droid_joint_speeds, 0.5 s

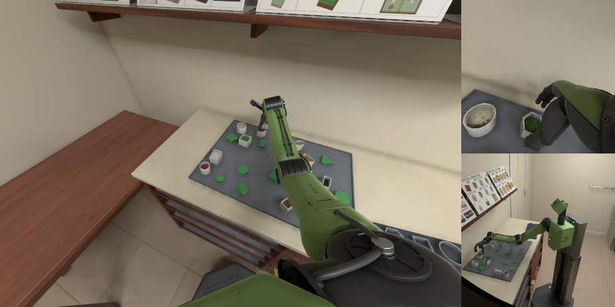R joints 48 21 62 -75 45, 707 -396 81, 19 15 -97, 62 -78 0, 68, tips 15 5 124, 24 88 126, 6 89 125, -10 40 66. Torso joints 689. Base. Head -18 48. Camera 125 -25 592, 64 -21 -74, -31 -95 0

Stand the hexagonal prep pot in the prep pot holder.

[-0.01, 0.00, -0.07, 0.07, 0.03, 0.35, 0.000, 0.004, 0.000, 0.000, 0.001, 0.000, 0.000, -0.005, 0.000, 0.000, 0.000, 0.001, 0.000, 0.000, 0.000, 0.000, 0.00, 0.00]
